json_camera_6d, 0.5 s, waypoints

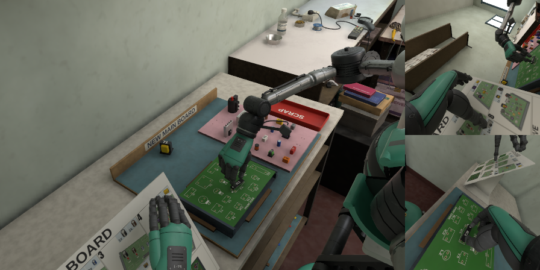R 103 130 928, 2 77 63, -62 51 -60, 11, tips 15 28 124, 15 66 126, 6 43 74, -10 40 66, -22 39 60. L -72 193 631, -37 2 93, -15 98 -8, 96, tips 15 12 123, 21 -106 124, 4 -106 125, -13 -107 122, -28 -104 102. Base. Camera 765, -3 -78 -63
{"right": {"position": [0.103, 0.130, 0.928], "rotation": [0.787, 0.377, -0.488, -0.617, 0.508, -0.601], "gripper": 0.011, "thumb": [0.015, 0.028, 0.124], "index": [0.015, 0.066, 0.126], "middle": [0.006, 0.043, 0.074], "ring": [-0.010, 0.040, 0.066], "little": [-0.022, 0.039, 0.060]}, "left": {"position": [-0.072, 0.193, 0.631], "rotation": [0.914, 0.172, 0.367, -0.153, 0.985, -0.080], "gripper": 0.096, "thumb": [0.015, 0.012, 0.123], "index": [0.021, -0.106, 0.124], "middle": [0.004, -0.106, 0.125], "ring": [-0.013, -0.107, 0.122], "little": [-0.028, -0.104, 0.102]}, "base": [0.000, 0.000, 0.000]}

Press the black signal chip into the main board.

{"right": {"position": [0.103, 0.120, 0.920], "rotation": [0.331, 0.583, -0.742, -0.943, 0.219, -0.249], "gripper": 0.018, "thumb": [0.015, 0.023, 0.125], "index": [0.015, 0.070, 0.126], "middle": [0.006, 0.043, 0.075], "ring": [-0.010, 0.041, 0.066], "little": [-0.021, 0.039, 0.060]}, "left": {"position": [-0.072, 0.193, 0.630], "rotation": [0.914, 0.173, 0.367, -0.154, 0.985, -0.080], "gripper": 0.096, "thumb": [0.015, 0.012, 0.123], "index": [0.021, -0.106, 0.124], "middle": [0.004, -0.106, 0.125], "ring": [-0.013, -0.107, 0.122], "little": [-0.028, -0.104, 0.102]}, "base": [0.000, 0.000, 0.000]}
